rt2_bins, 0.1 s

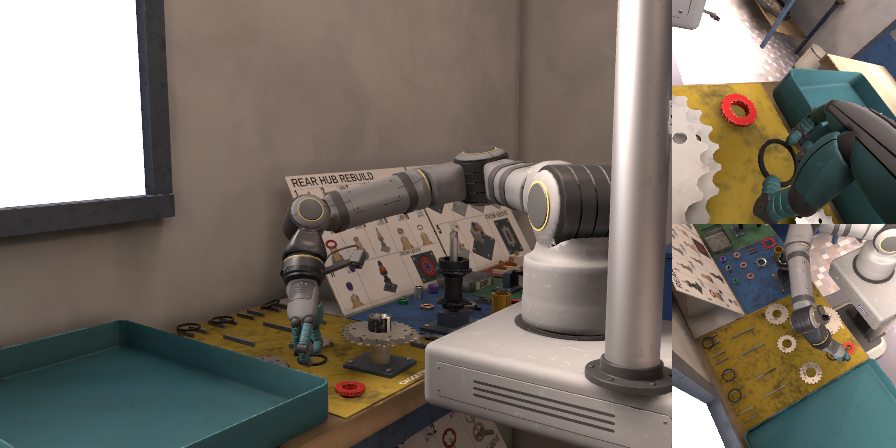R 354 191 833, -9 -5 -99, -48 88 0, 23, tips 13 14 90, 13 64 91, 5 37 56. Camera -255 859 1147, 64 -76 -13, -77 -64 -1

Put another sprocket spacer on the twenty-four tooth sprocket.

0 125 121 143 128 128 116 228 128 128 128 128 128 128 128 128 128
